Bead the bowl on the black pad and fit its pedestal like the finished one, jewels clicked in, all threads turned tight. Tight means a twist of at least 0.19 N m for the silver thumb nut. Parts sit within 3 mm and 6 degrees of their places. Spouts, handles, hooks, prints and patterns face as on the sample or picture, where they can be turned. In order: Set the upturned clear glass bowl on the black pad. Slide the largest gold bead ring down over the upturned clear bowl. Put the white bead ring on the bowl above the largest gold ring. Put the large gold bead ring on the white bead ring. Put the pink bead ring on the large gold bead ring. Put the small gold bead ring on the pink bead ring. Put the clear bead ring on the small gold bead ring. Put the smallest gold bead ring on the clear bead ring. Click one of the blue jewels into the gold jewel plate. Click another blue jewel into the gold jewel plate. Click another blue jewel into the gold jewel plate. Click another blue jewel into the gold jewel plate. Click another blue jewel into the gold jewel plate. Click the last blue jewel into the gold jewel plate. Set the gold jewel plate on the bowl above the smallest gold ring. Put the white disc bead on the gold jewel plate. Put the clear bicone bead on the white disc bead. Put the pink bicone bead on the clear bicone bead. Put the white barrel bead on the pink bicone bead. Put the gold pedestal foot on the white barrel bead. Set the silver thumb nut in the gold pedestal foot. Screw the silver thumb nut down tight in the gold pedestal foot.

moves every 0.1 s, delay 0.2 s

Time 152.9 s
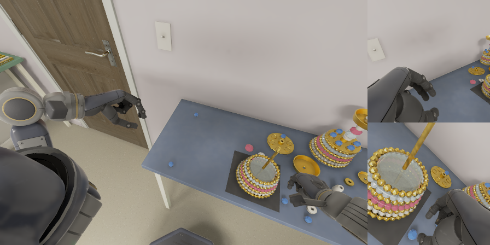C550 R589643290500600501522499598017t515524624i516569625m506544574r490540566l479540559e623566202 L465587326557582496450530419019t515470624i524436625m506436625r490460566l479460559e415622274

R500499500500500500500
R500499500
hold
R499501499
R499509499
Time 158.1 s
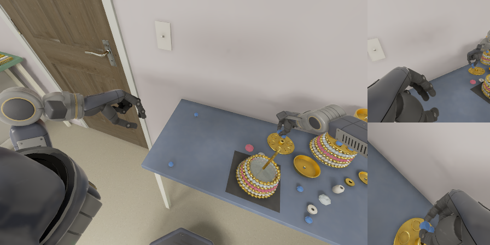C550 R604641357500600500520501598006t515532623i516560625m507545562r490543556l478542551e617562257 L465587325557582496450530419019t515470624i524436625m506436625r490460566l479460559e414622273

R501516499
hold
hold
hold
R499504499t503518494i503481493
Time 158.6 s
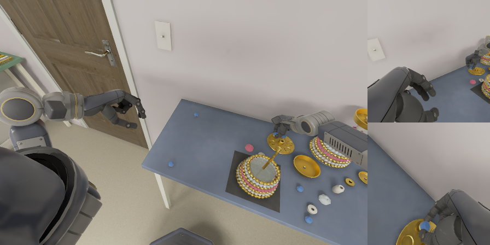C550 R604649359500600500520500598006t515532623i516560625m507545562r490543556l478542551e614569261 L465587325557582496450530419019t515470624i524436625m506436625r490460566l479460559e414622274

R499508499t504523492i504476490
R499510499t504524491i504476489
R500510499t503525491i504475489e497504504
R499512498t502526490
R499516498i504477490
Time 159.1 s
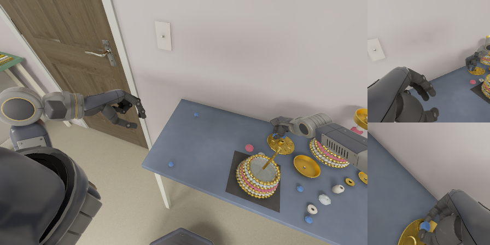C550 R604652359500600501520499598006t516531624i516559625m507545562r490543556l478542551e614571261 L465587326557582496450531419019t515470624i524436625m506436625r490460566l479460559e414622274

R499516498i504476489
hold
hold
hold
R502505497t502520494i503482493
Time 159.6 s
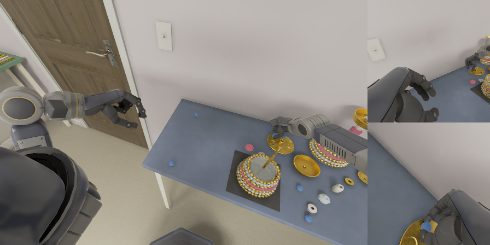C549 R605652360500600502520498598005t515531623i516558624m507545562r490543556l478542551e614571263 L465586326557582496450531419019t515470624i524436625m506436625r490460566l479460559e415622275

R503496496t501507498i501494498
R503491497t500499500i500500499
R501488498t500498500i500501500
R499490498t500497500i500502500
Ri500501500
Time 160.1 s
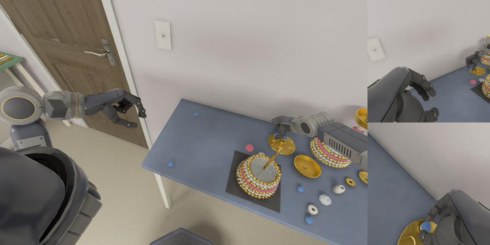C550 R605650358500600500520500598008t515530624i516561625m507545562r490543556l478542551e614569260 L465586326557582496450530419019t515470624i524436625m506436625r490460566l479460559e414622273

hold
Rt500504501i500498501m500499512r500497510l501497509
hold
Rt500504500i500496500
Rt500506500l500500502
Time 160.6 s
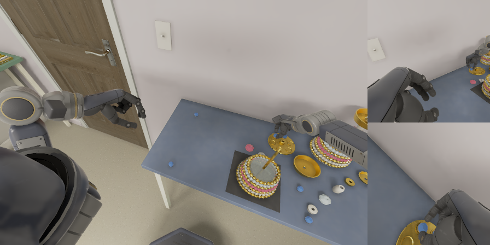C550 R605648359500600500520500598008t515529624i516562626m507543569r490541561l479539556e615569260 L465586326557582496450530419019t515470624i524436625m506436625r490460566l479460559e414622274

Rt501507498i501493498
Rt502518494i503482493m500500497r500500498l500501498
Rt500502499i500498499m499500500r500500501l501500500
Rt500505499i500496499m500500498r500500499l501500498
Rt500494502i499506502m500500502r500500501l500500501
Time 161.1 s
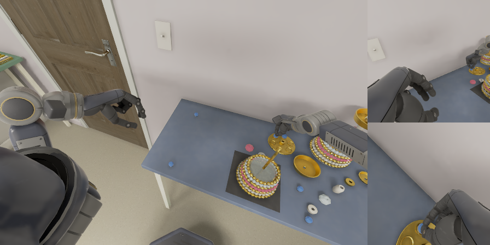C550 R605648359500600500520500598000t516540622i517551623m507544573r490540565l478539559e615569260 L465586326557582496450530419019t515470624i524436625m506436625r490460566l479460559e414622274

R499503499t501504499i501496499m500500499r500500499l500500499
R499507499t500496501i499504501m500500502r500500501l500500501
R500510498t500503499i500497499m500500499r499500500l500500499e497503504
R500513498m500500498r500500498l500501498
R500517499m500500497
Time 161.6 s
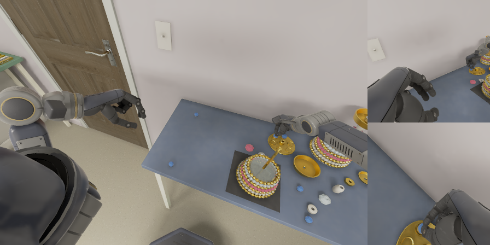C550 R605649359500600501520499598000t515539623i517554624m506544574r490540565l479539559e615569261 L465586326557582496450531419019t515470624i524436625m506436625r490460566l479460559e414622274

R500519499m500500497r500500497l501501498
R501520498r500501498
R501518498m500500498l500500499
R501510498
R501503498
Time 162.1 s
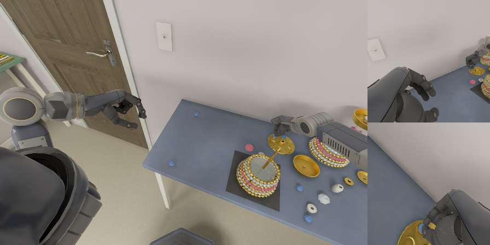C549 R606650360500600501520499598000t514540622i516554624m506544570r490541562l479540556e615570263 L466587326557582496450531419019t515470624i524436625m506436625r490460566l479460559e416622275

R500501499t501499501i500501500m500499501r500500501
R500501498t501492502i499508501m500500502r500500502l500500502
Rt500488502i498512501m500500502r500498503
Rt500487502i498511501m500500502r500499503
Rt500488502i499506501m500500502l500500502
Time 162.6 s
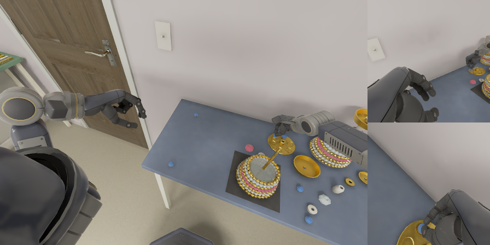C550 R605649359500600500520500598000t515538623i516558625m506544571r490541563l478540557e614569261 L465587326557582496450530419019t515470624i524436625m506436625r490460566l479460559e414622274

Rt500490501m500500502r500500502
Rt500491501i500501500m500500502r500500501
Rt500491501l501499501
hold
R500504498
